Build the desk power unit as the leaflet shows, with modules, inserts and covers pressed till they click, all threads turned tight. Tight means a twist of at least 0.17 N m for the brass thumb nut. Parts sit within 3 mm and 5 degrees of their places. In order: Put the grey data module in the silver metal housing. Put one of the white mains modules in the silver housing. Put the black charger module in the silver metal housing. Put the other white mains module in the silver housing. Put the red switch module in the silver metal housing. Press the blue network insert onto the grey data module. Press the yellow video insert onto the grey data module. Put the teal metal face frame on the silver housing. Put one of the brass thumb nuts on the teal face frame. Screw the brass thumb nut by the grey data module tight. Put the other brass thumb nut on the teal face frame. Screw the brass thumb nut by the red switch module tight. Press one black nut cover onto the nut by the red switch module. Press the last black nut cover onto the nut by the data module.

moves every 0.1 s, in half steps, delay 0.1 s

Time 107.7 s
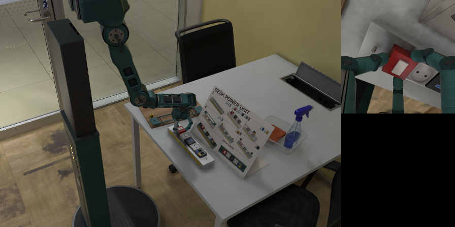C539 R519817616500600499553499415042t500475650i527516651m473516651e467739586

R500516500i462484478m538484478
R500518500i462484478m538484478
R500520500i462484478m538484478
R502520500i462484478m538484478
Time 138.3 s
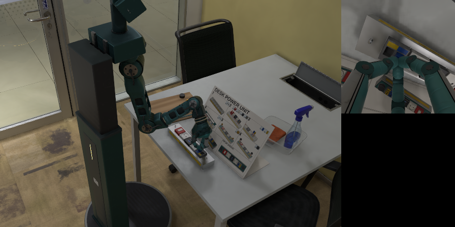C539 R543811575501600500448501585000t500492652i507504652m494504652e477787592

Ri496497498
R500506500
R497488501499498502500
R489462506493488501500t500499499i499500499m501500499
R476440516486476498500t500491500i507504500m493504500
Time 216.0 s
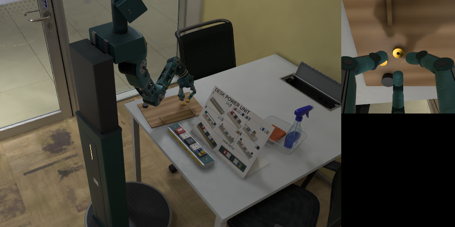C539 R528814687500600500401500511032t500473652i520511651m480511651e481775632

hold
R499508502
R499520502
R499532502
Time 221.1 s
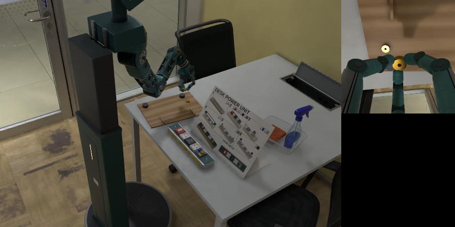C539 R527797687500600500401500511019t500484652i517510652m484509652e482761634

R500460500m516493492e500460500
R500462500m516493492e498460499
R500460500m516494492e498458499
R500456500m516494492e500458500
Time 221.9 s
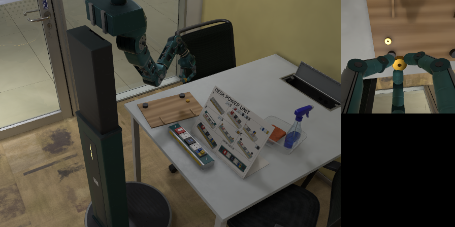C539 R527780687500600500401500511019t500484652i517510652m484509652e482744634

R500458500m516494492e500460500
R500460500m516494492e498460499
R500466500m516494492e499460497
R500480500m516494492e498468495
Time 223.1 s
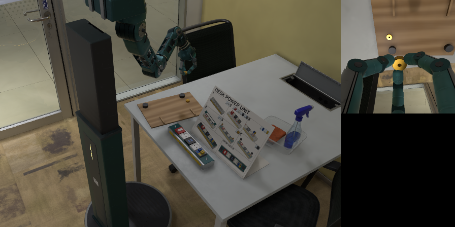C539 R527769687501600501401500512019t500484652i517510652m484509652e481731633

R486510421514518482500m516495492
R483514396518526477500m516495492
R480514384519528475500i483491490m516495492
R480512382513530477500i483491490m516495492
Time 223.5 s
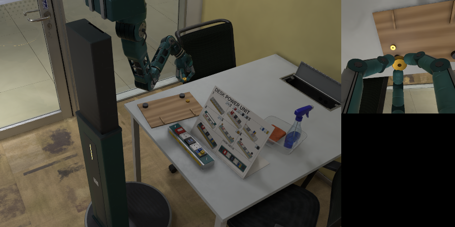C539 R525771669515598511405512527019t500484652i517510652m484509651e473740616

R482512385504530484500m516495492
R485512388494530493500i483491491m516495492
R486514389484530502500i483491491m516495492
R488514390479530509500i483491491m516495492
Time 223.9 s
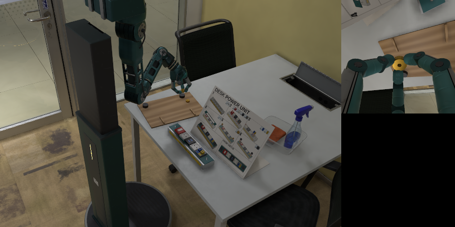C539 R522773644527596508414520547019t500484652i517510652m484509652e463744595

R490514390477528514500i483491491m516495492
R497516395479528515500i483491491m516495492
R516522405490526504500i483491491m516495492
R539528414500522489500i483491491m516495492
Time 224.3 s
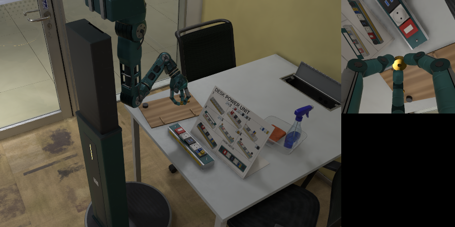C539 R520777621518598490424521561019t500484652i517510652m484509652e459744589

R557534422508518475500i483491491m516495492
R567536424510516470500t501511495i483491491m516495492
R568536422509514473500t501511495i483491491m516495492
R563536418505514483500t501511495i483491491m516495492
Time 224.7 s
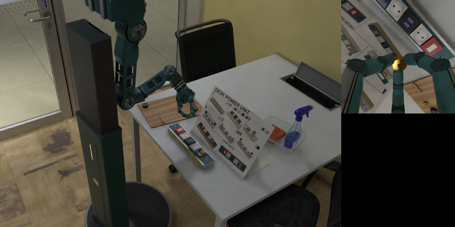C539 R533784604533594492437528572019t500484652i517510652m484509652e451743584

R558536414502514494500i483491491m516495492
R555534410501514507500i483491491m516495492
R550532404501512518500i483491491m516495492
R545530399505512526500i483491491m516495492
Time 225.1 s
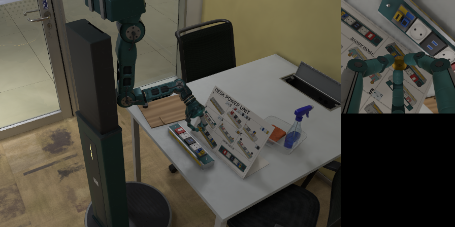C539 R545791586532594492444526579019t500484652i517510652m484509652e451744589

R536532400508512529500i483491491m516495492
R528538408510512530500i483491491m516495492
R519552432509508527500i483491491m516495492
R510560459508504523500i483491491m516495492
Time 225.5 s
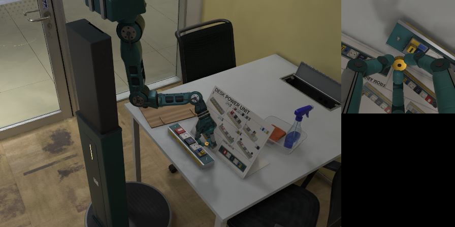C539 R551800566511599496448509585019t500484652i517510652m484509652e468744591

R505556483504502517500i483491491m516495492
R502540494503500510500i483491491m516495492
R500520500500500504500i483491491m516495492
R499506502i483491491m516496492
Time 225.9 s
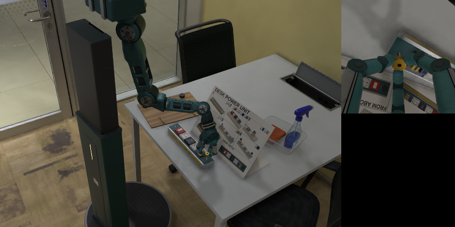C539 R551810562500600500448500585019t500484652i517510652m484509652e478743589

Ri483491491m516496492
Ri483491491m516496492
R500500500t501511495i483491491m516496493
R500504500t501511495i483491491m516496493
R500508500t501511495i483491491m516496493
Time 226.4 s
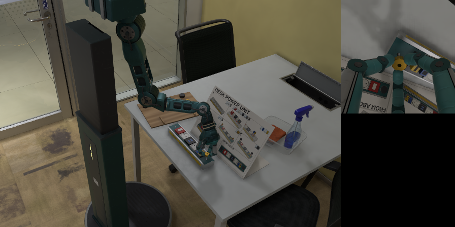C539 R551810563499600499448500586019t500484652i517510652m484509651e478743589

R502512501498498499500i482491490m517496492
R502516501i482491490m517496492
R500514500t501511495i483491491m517496493
R500508500t501511495i483491491m517496492
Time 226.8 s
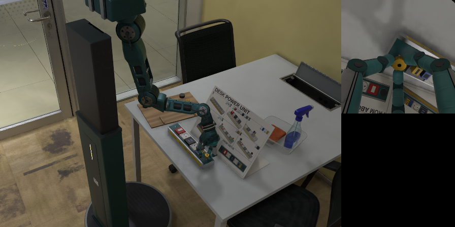C539 R552813563500600498447501585019t500484652i517510652m484509652e479743589

R500504500t501511495i483491491m517496493
Rt501511495i482491491m517496492
Rt501511495i482491491m517496492
R500498500499500502500t501511495i482491491m517496492
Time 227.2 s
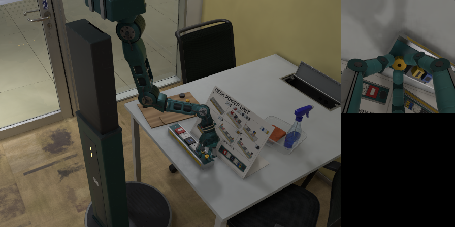C539 R552814563500600498447501585019t500484652i517510652m484509652e479742589

Rt501511495i482491491m517496492
Ri482491490m517496492
Rt501511495i482491490m517496492
R499502502t501511495i482491490m517496492
R499504502t501511495i483491491m517496492
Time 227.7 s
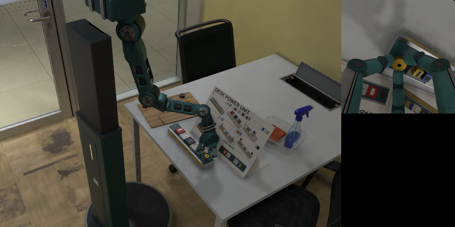C539 R552814563499600498447501585019t500484652i517510652m484509652e479742589

R497506501t501511495i483491491m517496492
R500506500t501511495i482491490m517496492
R500508500t501511495i483491491m517496492
R500510500t501511495i483491491m517496492
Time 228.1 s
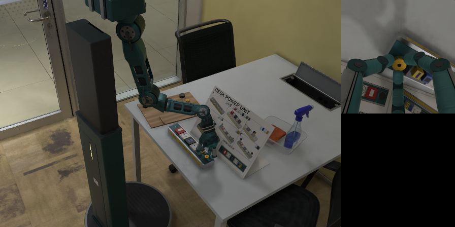C539 R551815563499600498447501585019t500484652i517510652m484509652e479742589

R500510500t501511495i483491491m517496492
R499508502i483491490m517496492
Rt501511495i483492491m516496493
Rt501511495i483492491m516496493
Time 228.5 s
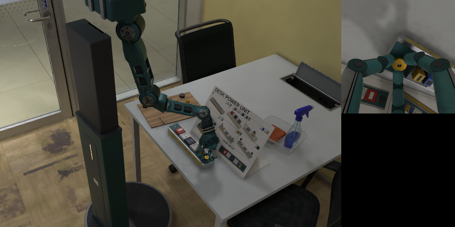C539 R551817563499600498447501585019t500484652i517510652m484509651e480742589

R499506502502502501500t501511495i483492492m516496493
Rt501511495i483492492m516496493
R502500501500500500500t501511495i483492491m516496493
Rt501511495i483492491m516496493
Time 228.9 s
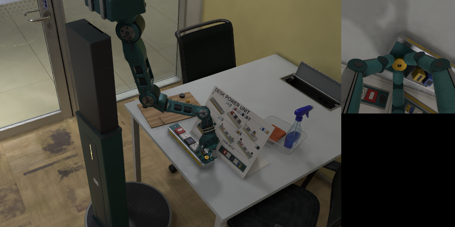C539 R551817563499600498448501585019t500484652i517510652m484509651e480742589

Rt501511495i483491491m516496493
Rt501510495i483491491m516496493
R500500500t501510495i483491491m516497493
Rt501510495i483491491m516497493
Rt501511495i482491491m516497493
Rt501510495i483491491m516497493
Rt501510495i483491491m516497493
Rt501510495i482491491m516497493
Rt501510495i482491490m516497493
Rt501510495i482491490m516497493
Rt501510495i482491491m516497493
Rt500505498i491495496m508498497
Rt500500501i500500501m501500500
Rt500499500i501500500m499500500
Rt500499500i501501500m499501500
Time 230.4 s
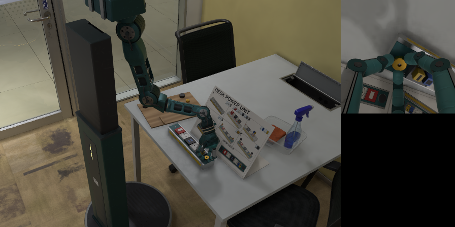C539 R551816563499600498448501585022t500483653i518511653m483510652e480742589

Rt500498499i501501499m498501499
Rt500497499i502501499m498501499
Ri502501500m497501500
Rt500498500i502501500m499501500
Rt500497501i500500501m499500501
hold
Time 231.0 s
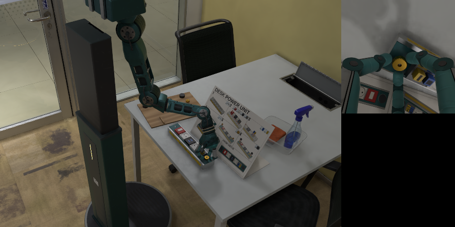C539 R551817563499600498448501585029t500478652i521512653m480511652e480742589

Rm499500501
Rt500499500
Rt500499500
R497492501t500501500i499499500m501500500
R496482505503500499500
R494480504505500498500t500505500i495497500m504498500
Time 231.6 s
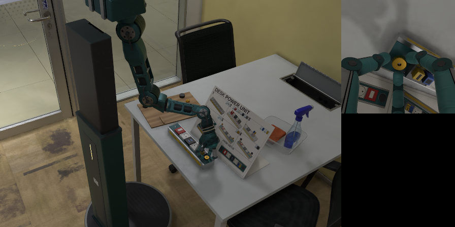C539 R551815563499600498448501585029t500477653i520511653m480511652e479742589

Rt500505500i495497500m504498500
Rt500505500i495497500m504498500
Rt500505500i495497499m504498500
R502500501t500505500i495497499m504498500
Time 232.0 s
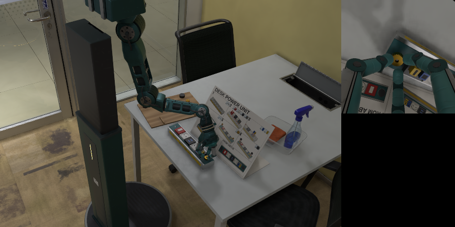C539 R551813563500600500448500585019t500483653i515509653m484509652e477743589

Rt500505500i495497500m504498500
Rt500504500m504498500
Rt500503500m504498500
Rt500504498i495497497m505497497
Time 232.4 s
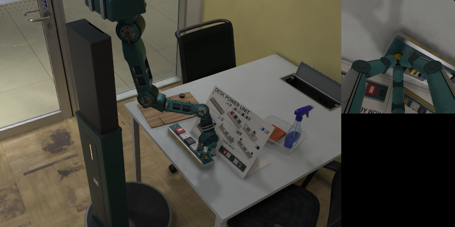C539 R551813563500600500448500585008t500489653i510506653m488507653e478743589

R500500500t500509495i488493493m511494493
Rt500499500i501500500m501499500
Rt500498501
hold
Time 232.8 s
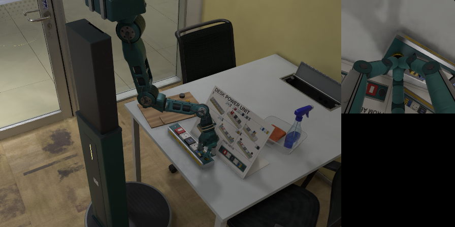C539 R551813563500600500448500585001t500491651i507504651m492505651e478743589

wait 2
R500502500
R500506500
R500514500
R500518500500526500500t500500501
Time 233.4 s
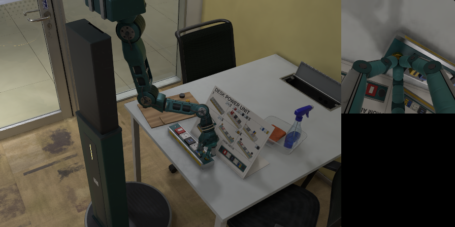C539 R551814563500600500448500585004t500490652i509505652m491505652e478743589

R500518500502570501500m500500501
R500520500501600503500
R499520502501612503500t500499501i499500501
R499520502501616503500t500498501m499501501
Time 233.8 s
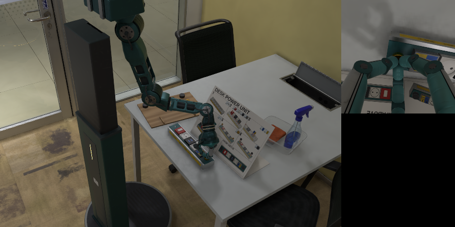C539 R551814563501600500487500599003t500491652i510505652m492505652e485741589

R499520502501616503500
R499520502501614503500
R497520501502614501500m498501501
R497520501502614501500t500497502
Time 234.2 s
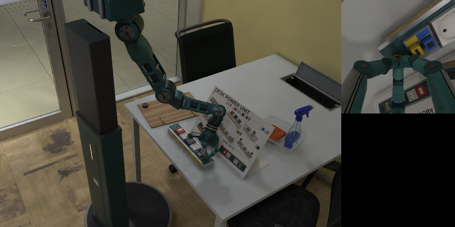C539 R551814563501600500564500576003t500491652i509505652m492505652e501734586

R497520501502614501500i499499502
R497520501501616503500
R497520501502616501500t500497502m498501502
R497520501502616501500t500497502
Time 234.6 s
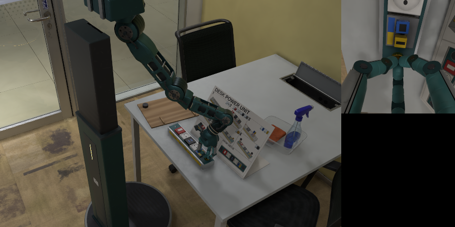C539 R551814563501600499600499504003t500490652i508505652m491505652e512726579

R495520502502614501500t500497502m498501501
R495520502502616501500
R495522502502616501500i501501501
R497522503500614500500
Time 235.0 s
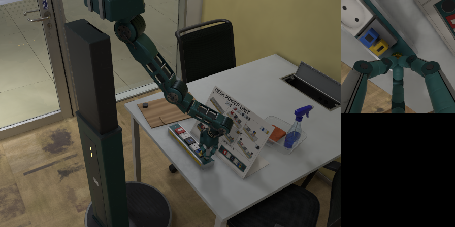C539 R551814563501600499571499429002t500490652i508504653m491505652e509727573

R496522505500614500500t500496502
R496522505502616501500i502501501
R496522505502616501500
R498520506500614500500
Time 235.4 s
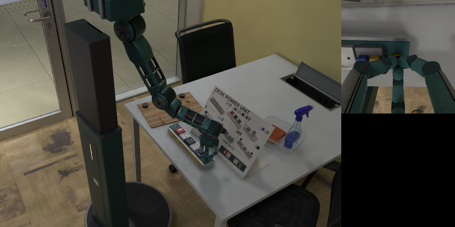C539 R551814563500600499495499400003t500490652i508505652m491505652e495735574

R498520506500614500500i502501501
R498520506500614500500i503502501
R499520504502616501500
R499520504502610501500t500495502
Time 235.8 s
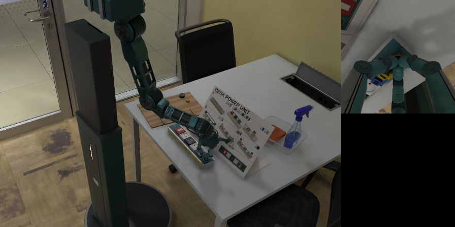C539 R551814563500600500423500436003t500491652i508505652m491505652e481741581

R499520504499598502500m498501502
R499520504499586502500
R500512504500556500500t500494503i503502502
R500504504500520500500
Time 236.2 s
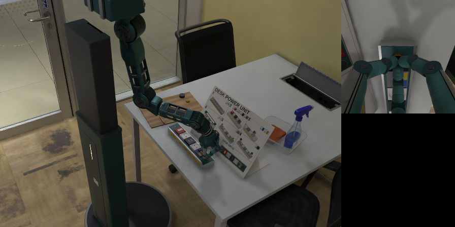C539 R551814563500600500400500503003t500491652i508505652m491505652e474743587

R501502503499474502500m497502502
R499502502499436502500
R499504502500412500500
R500504500500400500500t500501500
